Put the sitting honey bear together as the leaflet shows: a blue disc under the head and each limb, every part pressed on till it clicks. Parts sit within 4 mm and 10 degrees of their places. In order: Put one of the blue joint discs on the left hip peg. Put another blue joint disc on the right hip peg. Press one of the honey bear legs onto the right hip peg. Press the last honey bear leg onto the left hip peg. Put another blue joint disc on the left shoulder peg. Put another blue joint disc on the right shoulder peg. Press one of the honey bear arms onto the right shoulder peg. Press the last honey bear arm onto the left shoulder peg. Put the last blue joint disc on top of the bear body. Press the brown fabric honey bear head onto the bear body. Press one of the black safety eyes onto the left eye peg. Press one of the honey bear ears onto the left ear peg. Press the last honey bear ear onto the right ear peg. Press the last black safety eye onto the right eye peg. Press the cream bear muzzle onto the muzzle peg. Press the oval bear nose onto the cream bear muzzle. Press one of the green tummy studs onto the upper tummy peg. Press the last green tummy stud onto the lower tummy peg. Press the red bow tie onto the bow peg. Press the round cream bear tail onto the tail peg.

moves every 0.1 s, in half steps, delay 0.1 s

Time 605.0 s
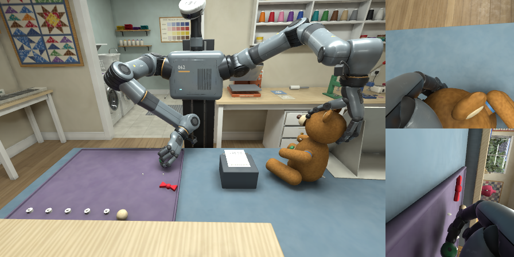C525 R464613413420557483517494402008t518529608i525561609m506545565r487542558e426532442 L608565390463582544445443561096t518513621i529395623m506393624r483403621e614494474

hold
R502502499
R502504499
R500506500
R500506500
R500506500
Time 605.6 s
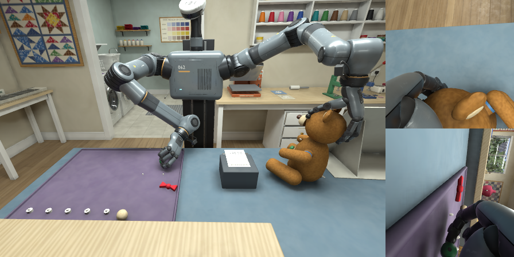C525 R464615413420557483517494402008t518529608i525561609m506545565r487542558e427532442 L608565390463582544445443561096t518514621i529395623m506393624r483403621e614494474

R500506500
R502506499i500496498m500500501r500500501
R500500500 L502498499
Rt502503499
Rr500500499
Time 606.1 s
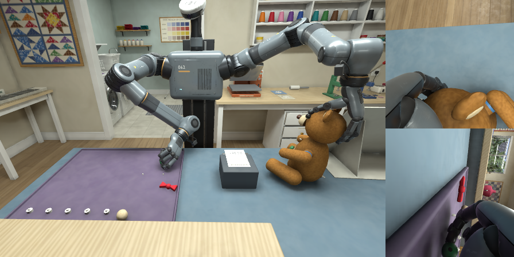C525 R464615413420557483517494402008t517529607i525561609m506545566r487542559e427533442 L609565390463582544445443561096t518514621i529395623m506393624r483403621e614494474

Rm500500499
hold
hold
Rt501502499
Rt501501500i500497499m500500501r500500501
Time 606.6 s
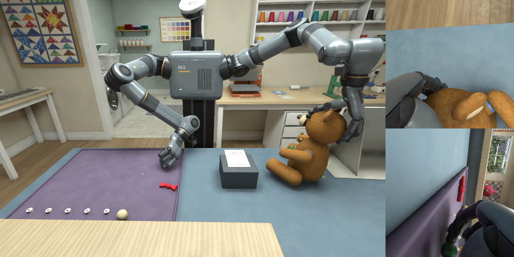C525 R464615413420557483517494402008t518528607i525561609m506545565r487542558e427533442 L609565390463582544445443561096t518514621i529395623m506393624r483403621e614494474

R502502499m500500502r500499502
R503502500
R507502502i500497498m500499502
R507502502r500500501
R507502502
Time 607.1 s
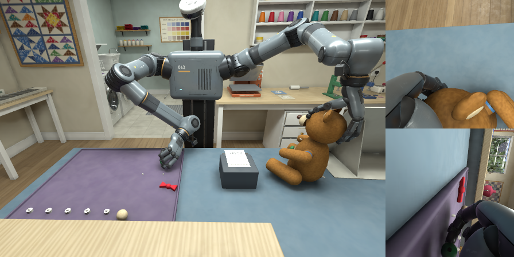C525 R465615413420557483517494402008t518528608i525561609m506544567r487541560e427533442 L609565390463582544445443561096t518514621i529395623m506393624r483403621e614494474

R507500502
R510500502
R508502504 L500498500
R507502502
hold
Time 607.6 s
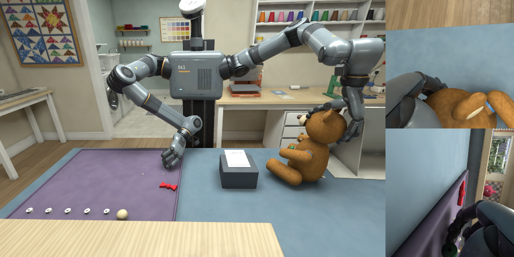C525 R467616413420557483517494402008t518528608i525561608m506543568r487541561e429534442 L609565390463582544445443561096t518514621i529395623m506393624r483403621e614494474

hold
hold
Rt500501500i500499500
Rt500501500i500500501
Rt500499500i500501500
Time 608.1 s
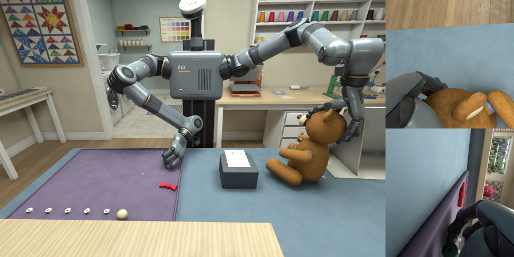C525 R468616414420557483517494402008t518528608i525561608m506543568r487541561e429535442 L609565390463582544445443561096t518514621i529395623m506393624r483403621e614494474

Rt500498500i500502500
Rt500497500i500502499
Rt500497500i500503500
Rt500494500i501508500m500500503r500499502 Lt500454501r501507500
Rt500496499m500500505r500499504
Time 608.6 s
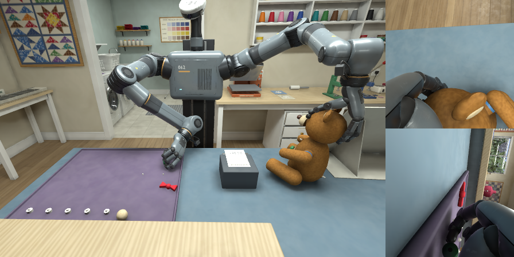C525 R468616413420557483517494402013t517525608i526564608m506543568r487541561e429535442 L609565390463582544445443561096t518514621i529395623m506393624r483403621e614494474

Rm500500505r500499504
Rr500500503
Rm500500502r500500502
Lr502508501
Rr500500501
hold
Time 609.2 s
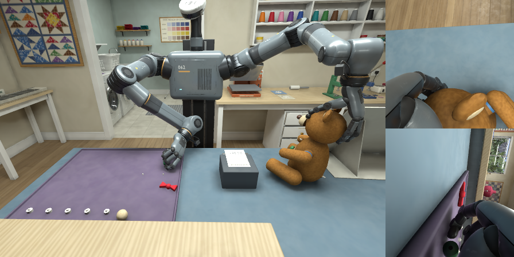C525 R468616414420557483517494402020t517521607i526571609m506543574r487540566e429535442 L609565390463582544445443561096t518514621i529395623m506393624r483403621e614494474

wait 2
R497498500
R490494498500500497500
R486492496498498494500 Lt500454501r501507500
R487494498496498493500
R492498499497496490500
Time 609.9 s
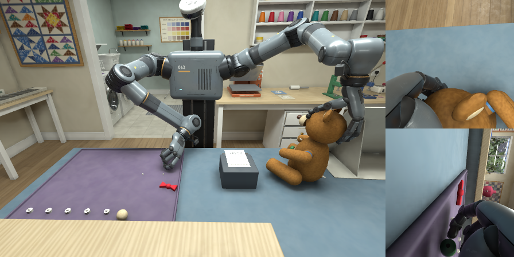C525 R466615413421559482517493402020t517521607i526571609m506543574r487540566e427533442 L609565390463582544445443561096t518514621i529395623m506393624r483403621e614494474

R492500499497496490500
R492498499497496490500
R493498498497496490500
R492500496497498490500
R490500498497498490500 Lr502508501
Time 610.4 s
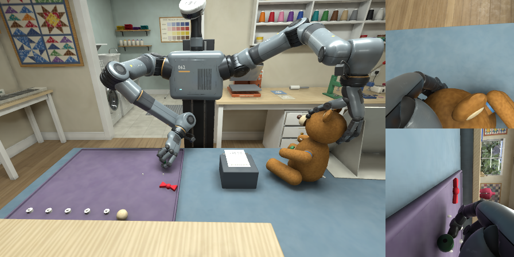C525 R464615412428565477520488403020t517521607i526571609m506543574r487540566e421531444 L609565390463582544445443561096t517513621i529395623m506393624r483403621e614494474

R494500500496496493500
R497500500497498497500
hold
R500500500
hold
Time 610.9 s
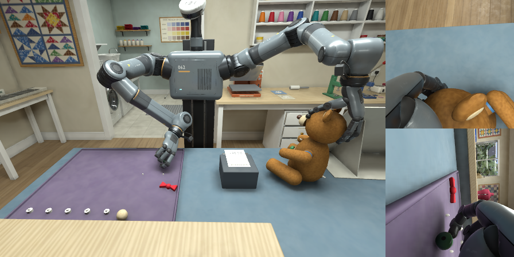C525 R463615412432568474521484403020t517521607i526571609m506543574r487540566e418530446 L609565390463582544445443561096t517513621i529395623m506393624r483403621e614494474

hold
Rt500505500i500495500
hold
Ri500495500
Rt500502500i500495500
Rt500502500i500495500
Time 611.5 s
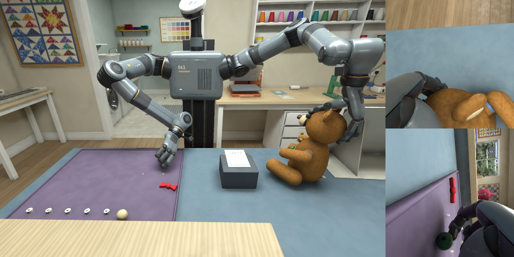C525 R463615412431568474521484403013t517525607i526567609m506543574r487540566e418530446 L609565390463582544445443561096t517513621i529395623m506393624r483403621e614494474

Rt500502500i500495500
Rt500503500i500495500
Rt500503500i500495500
Rt500504500i500496500 Lt502454501r501507501
hold
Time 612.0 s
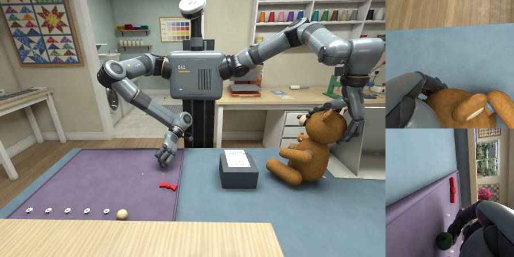C525 R463615412431568474521485403006t518529608i525559609m506543574r487540566e418530446 L609565390463582544445443561096t517513621i529395623m506393624r483403621e614494474

Rt500503500
Rt500503500
Rt500504500
Rt500502500
Rt500502499i500497499
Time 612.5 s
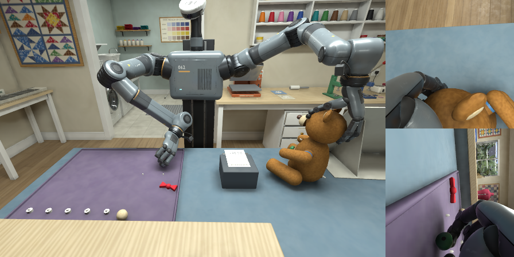C525 R463615412431568474521485403000t518533608i525557609m506543574r487540566e418530446 L609565390463582544445443561096t518513621i529395623m506393624r483403622e614494474

Rt500501500i500499500
Rt500503499i500498499
Rt501507497i500495497m500500497r500500497
Rt499501500i500501500m500501500r500500501
Rt499499501r500500501
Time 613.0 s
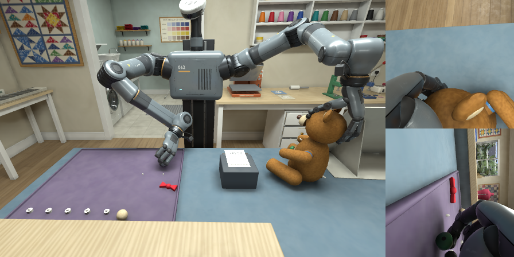C525 R463615412431568474521484403000t518536607i525555608m506543574r487540566e418530446 L609565390463582544445443561096t518513621i529395623m506393624r483403622e613494474

Ri500504502m500500502
hold
hold
hold
R501500502
R507498502
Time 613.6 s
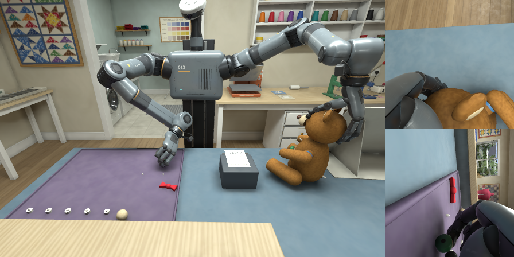C525 R463615412431568474521484403000t517537607i525556609m506544575r487540567e418530446 L609565390463582544445443561096t518514621i529395623m506393624r483403622e613494474

R510498502
R511498504
R511496504e513496494
R510494502e507496496
R510492502e506500498
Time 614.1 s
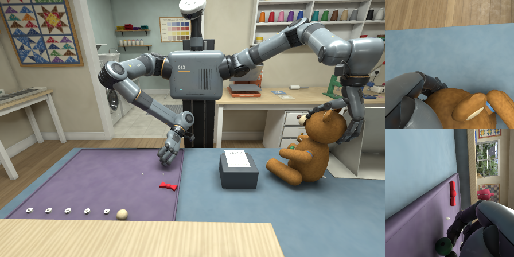C525 R465614413431568474521485403000t517537607i525556609m506544575r487540567e420530445 L609565390463582544445443561096t518514621i529395623m506393624r483403622e613494474

R510492502e506500498 Lt500454501r501506500
R510486502e502492499
R507480502e502488499
R504480502 Lr502507500
hold
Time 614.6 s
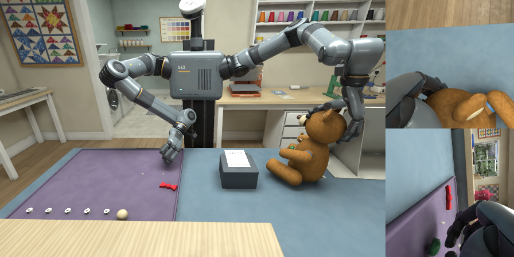C525 R468611413431568474521485403000t517537607i525556609m506544575r487540567e421529444 L609565390463582544445443561096t518514621i529395623m506393624r483403621e613494474

hold
R500500500
hold
R500494500503496495500t500494500i500506500
R500484500510490484500t500488500i501511500 L503498497501500502500
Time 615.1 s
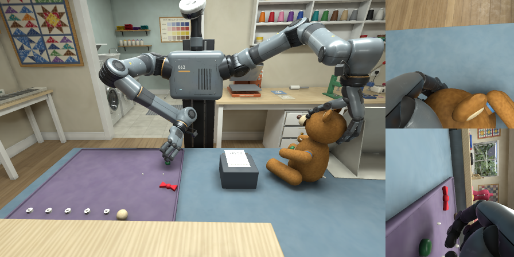C525 R468610413432569474521485403000t517537607i525557609m506544575r487540567e421528444 L609565390463582544445443561096t518514621i529395623m506393624r483403621e614494474

R498478501519484473500t500486500i501513500
R499476498526476462500 L502500496501500502500
R500480500529472457500 L502498496r502508501
R502486499532472454500i500502500 L503498497503500500500
R502492499532470454500 L505500496
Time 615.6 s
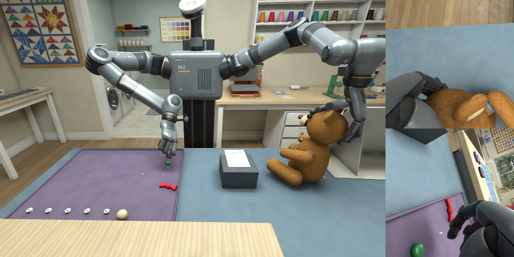C525 R469605413461590481537496407018t517522607i526570609m506544575r487540567e403518456 L609565389461581545446441560096t518514621i529395623m506393624r483403621e612494472

R500500497531470453500e444476573 L505500496501500502500
R500506497526476460500 L503500497503500503500
R500512497521482469500 L503500495
R499512498514488480500 L503500495501500502500
R499506498 L503500497501500502500
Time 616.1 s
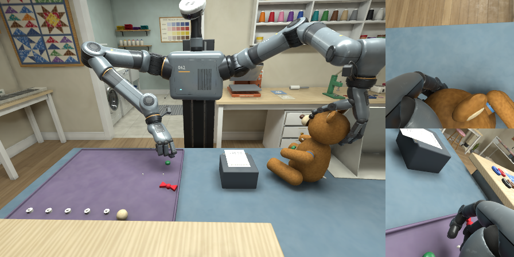C525 R471607413498600499556501417019t517522607i526571609m506544575r487540567e390513472 L610565388460579546447439559096t518514621i529395623m506393624r483403621e611494470

L502500499i496540502r502507500
hold
hold
hold
R503520500499500498500
R508540501
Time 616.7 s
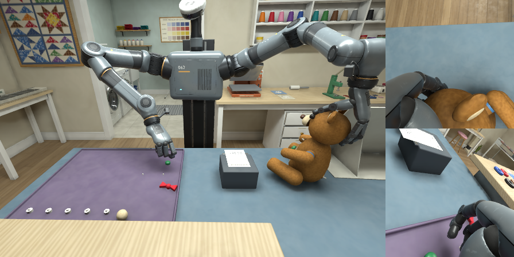C525 R471607413500600500557501418019t517522607i526571609m506544575r487540567e390513472 L610565387460579547447438559096t518514621i529395623m506393624r483403621e610494469

R506546500 L502500499
R502540499 Lr502508501
R501530502
R501520502
R500510500
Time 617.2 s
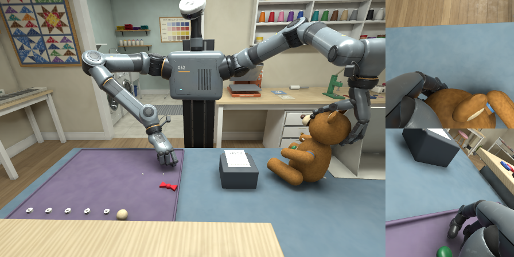C525 R472618413500600500557500418019t517522607i526571609m506544575r487540567e390522470 L610565387460579547447438559096t518514621i529395623m506393624r483403621e610494469

hold
hold
Rt500505500i499496500
hold
R500502500i499496500
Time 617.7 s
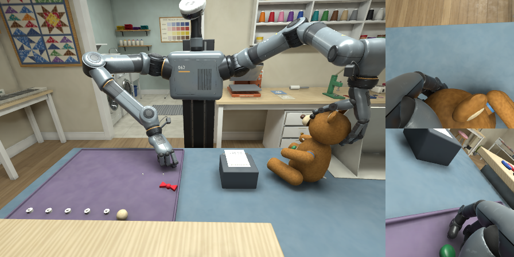C525 R472619413500600500557500418016t517524607i526569609m506544575r487540567e390523470 L610565387460579547447438559096t518514621i529395623m506393624r483403621e610494469

Ri499496500 Lr502507500
Ri499496501
Rt500502500i499496500
Rt500503500i499495500
Rt500503500i499495500
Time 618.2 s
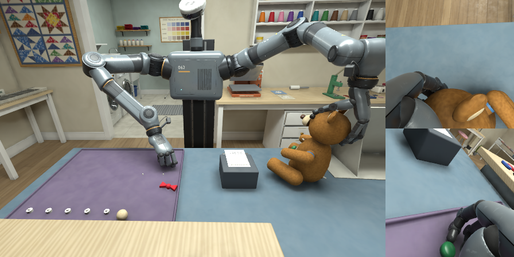C525 R472619413500600500557500418009t517527607i525563609m506544575r487540567e390523470 L610565387460579547447438559096t518514621i529395623m506393624r483403621e610494469

Rt501500500i500499500 Lr502508501
Rt501504498i500496497m500500498r500500498
Rt501509497i499493496m500500497r500500497
Rt501510497i499492496m500500497
Rt501508498m500500497r500500497
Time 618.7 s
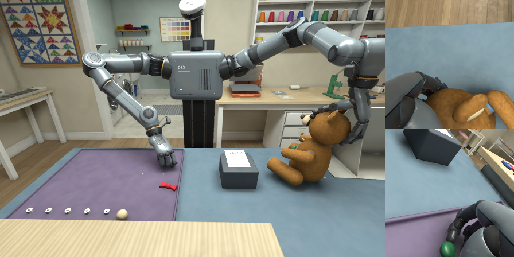C525 R472619414500600500557500418007t517529606i525561608m506544573r487540565e390523470 L610565387460579547447438559096t518514621i529395623m506393624r483403621e610494469

Rt502504499i500495498m500500497r500500497
Rt502505499i500494498m500500497r500500497
Rt502507498i499493497m500500497r500500497
Rt502506499i500494498m500500497r500500497
Rt502507498i500493497m500500497
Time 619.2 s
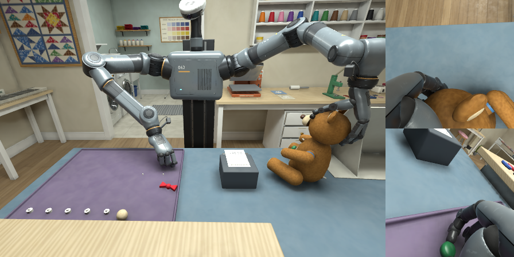C525 R472619413500600500557500418007t517529607i525561608m506544569r487540561e390523469 L610565387460579547447438559096t518514621i529395623m506393624r483403621e610494469

Rt502508497i499492496m500500497r500501498
Rt502509497i499491496m500500497
Rm500501498r500501499
Rt502508497r500501499
Rt502509497r500501499
Rr500501499
R500502500
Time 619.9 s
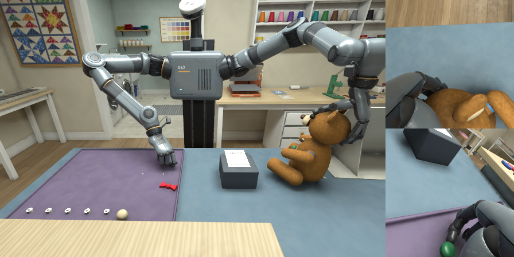C525 R472619413500600500557500418007t516530607i525561608m506545564r487542557e390523470 L610565387460579547447438559096t518514621i529395623m506393624r483403621e610494469

R500486500
R503458500498498501500
R521432503490486506500t502506498i499494497 Lm500526500r502507500
R545416509476470512500t502503499i500496498m500500499
R568418516466458518500e518460484
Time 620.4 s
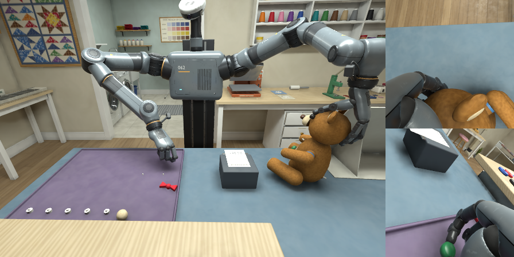C525 R474610414499600497561498420007t516530607i525561609m506545564r486543557e390517471 L610565387460579547447438558096t518514621i529395623m506393624r483403621e610494469

R584436518463452521500e533472464
R594456518463450521500e544486450 Lr502508501
R599468518460448521500e556494442
R604476517460448521500t501505498i499495498e568496437
R606484517462450520500t501506498i499494497m500500501e578498437
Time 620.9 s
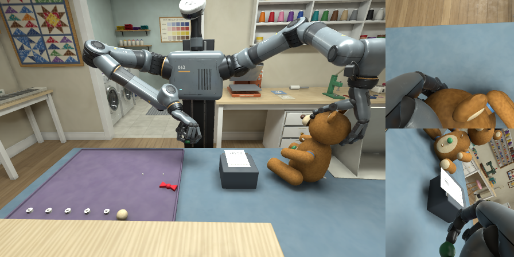C525 R496594417490591459590491458007t517529607i525561609m506545563r486543557e400511460 L610565387460579547447439559096t518514621i529395623m506393624r483403621e610494469

R608490516462450520500t501507497i499493496e589498441
R609494515462450520500t502508497i499492496e597496447 Lr502507500
R608498513462450520500t502509497i499491496e599496456
R607502512462450520500t502510497e602496466
R608506510462450520500i499490495e604496474
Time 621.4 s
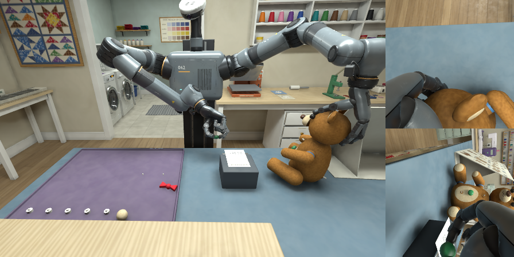C525 R527590419502568427600504506007t516529607i525561608m506545564r486543557e425510444 L610565387460579547447439559096t518514621i529395623m506393624r483403621e610494469

R609508507462450520500t503511496e604498483 Lt500454501r502508501
R612510505460448521500e602502490
R611514501462448520500e598506498
R610518496463450521500e596514505
R607522490463450521500e589524509
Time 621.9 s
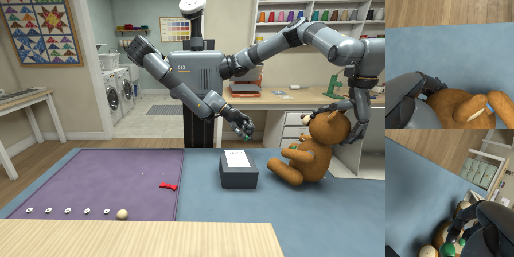C525 R559592420530540414583533545006t516530607i525561609m506545564r486543556e455509440 L610565387460579547447439559096t518514621i529395623m506393624r483403621e610494469

R609526483463448521500e580538511
R604528474464450520500
R588530470469460516500 Lt501453501r502507501
R561528467481474511500e525578505 Le500500500
R533518474491486505500
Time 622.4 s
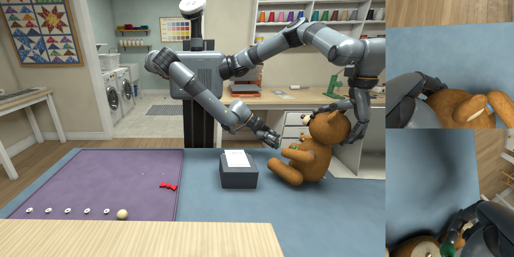C525 R589599415562520424550565558006t516530607i525561609m506545564r486543556e476521443 L611565387460579547447439559096t518514621i529395623m506393624r483403621e610494469

R512508487498494501500
Rt503509497i499491496
Rt503505498i500494497m500500499
R499500498500500500500t503504499i500495498
L500504500
